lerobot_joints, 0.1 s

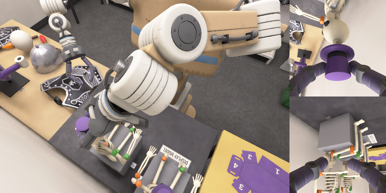R joints 84 81 -84 130 -40 6 -7, 381 -241 250, 41 65 -64, -85 53 0, 28, tips 0 -22 146, 0 22 146. L joints 127 -6 -123 36 -46 59 9, 559 1 456, 25 -53 -81, 90 43 0, 28, tips 0 23 146, 0 -22 146. Torso joints 523. Base. Camera 610 195 832, -43 -27 -86, -52 85 0
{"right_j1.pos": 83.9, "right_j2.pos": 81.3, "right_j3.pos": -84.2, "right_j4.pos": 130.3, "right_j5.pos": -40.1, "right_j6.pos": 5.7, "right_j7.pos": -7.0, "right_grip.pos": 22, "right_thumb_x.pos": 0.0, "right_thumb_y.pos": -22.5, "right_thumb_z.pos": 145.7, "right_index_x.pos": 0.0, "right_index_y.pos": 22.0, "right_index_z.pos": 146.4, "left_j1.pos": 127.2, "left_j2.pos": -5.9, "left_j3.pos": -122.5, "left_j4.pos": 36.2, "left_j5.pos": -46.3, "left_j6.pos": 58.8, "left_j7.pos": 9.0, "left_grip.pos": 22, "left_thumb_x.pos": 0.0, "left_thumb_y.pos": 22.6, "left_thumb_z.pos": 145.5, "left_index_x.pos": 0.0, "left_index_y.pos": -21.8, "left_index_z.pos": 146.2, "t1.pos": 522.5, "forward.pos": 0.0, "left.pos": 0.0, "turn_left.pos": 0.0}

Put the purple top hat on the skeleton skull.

{"right_j1.pos": 83.9, "right_j2.pos": 81.3, "right_j3.pos": -84.2, "right_j4.pos": 130.3, "right_j5.pos": -40.1, "right_j6.pos": 5.7, "right_j7.pos": -7.0, "right_grip.pos": 22, "right_thumb_x.pos": 0.0, "right_thumb_y.pos": -22.6, "right_thumb_z.pos": 145.7, "right_index_x.pos": 0.0, "right_index_y.pos": 22.3, "right_index_z.pos": 146.4, "left_j1.pos": 126.7, "left_j2.pos": -5.8, "left_j3.pos": -122.0, "left_j4.pos": 37.1, "left_j5.pos": -46.5, "left_j6.pos": 57.2, "left_j7.pos": 8.7, "left_grip.pos": 10, "left_thumb_x.pos": 0.0, "left_thumb_y.pos": 11.3, "left_thumb_z.pos": 141.7, "left_index_x.pos": 0.0, "left_index_y.pos": -7.4, "left_index_z.pos": 141.5, "t1.pos": 522.5, "forward.pos": 0.0, "left.pos": 0.0, "turn_left.pos": 0.0}
